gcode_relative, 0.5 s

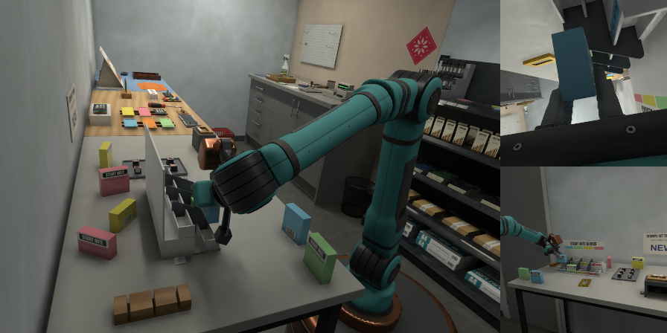R 685 68 112, 6 -82 -57, 100 7 0, 24. Base. Camera 832 675 453, -34 -86 -38, -94 32 11

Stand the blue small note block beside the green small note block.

G91 G1 X0.4 Y-2.4 Z-32.4 A0.0 B0.0 C0.0 S18.6
